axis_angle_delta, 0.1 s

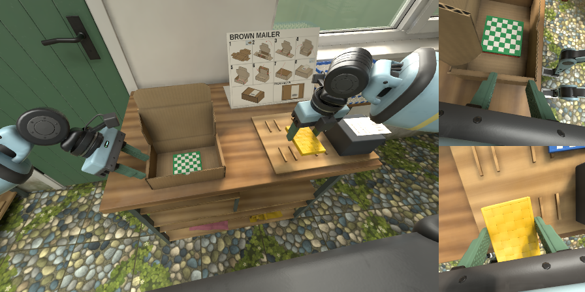R 507 -321 100, 16 -4 -99, -1 -100 3, 69. L 497 150 74, -3 -59 -81, -100 8 -2, 47. Base. Head -10 51. Camera 205 -14 472, 63 -11 -77, -18 -98 0

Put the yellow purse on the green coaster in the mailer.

right position: -0.8 6.2 -0.2; rotation: 0.92 0.40 -0.01 0.9; gripper: 6.4
left position: -0.1 0.1 -0.9; rotation: 0.55 0.83 0.07 1.7; gripper: 4.8
base: 0.0 0.0 0.0
head: 0.1 -0.2
